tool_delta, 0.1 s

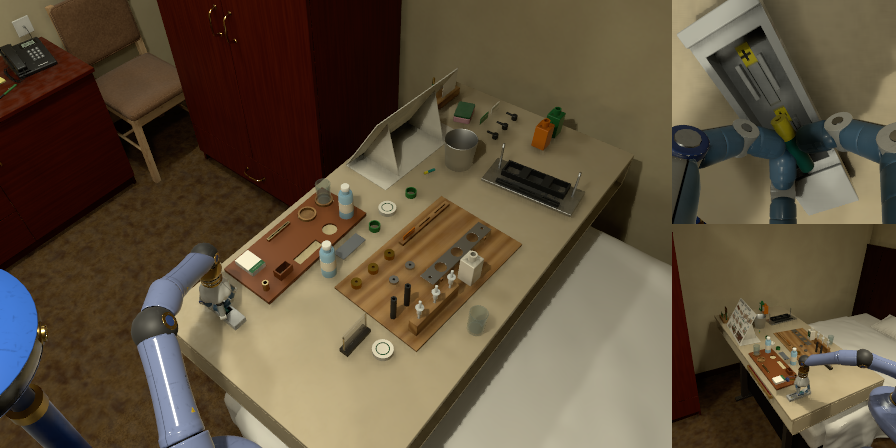R -409 1447 978, -1 100 0, 99 1 -17, 6, tips 0 -8 133, 15 9 133, -7 3 133. Base. Camera 2332, -4 74 67, 100 5 0

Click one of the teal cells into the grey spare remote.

R500500500500500500494t500501499i498498499m502499499 B500500500
